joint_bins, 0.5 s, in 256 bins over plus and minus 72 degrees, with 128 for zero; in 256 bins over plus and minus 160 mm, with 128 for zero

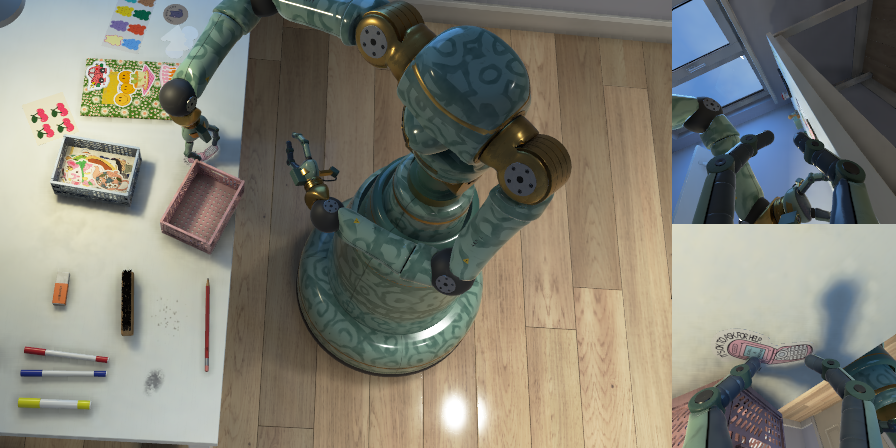R joints 30 70 -37 95 -94 84 12, 331 -328 14, -14 25 -96, -99 -6 13, 32, tips 0 -23 97, 0 20 97. L joints 33 7 -74 90 -72 37 71, 204 -223 47, -34 -94 -8, 44 -8 -89, 14, tips 0 12 97, 0 -12 97. Torso joints 302. Camera 865 349 1669, -34 -22 -91, -72 68 11

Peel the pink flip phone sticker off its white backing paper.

118 139 125 155 118 121 150 93 128 130 128 128 128 128 112 123 135 121 133 110 129 41 128 128 128 128 128 128 128
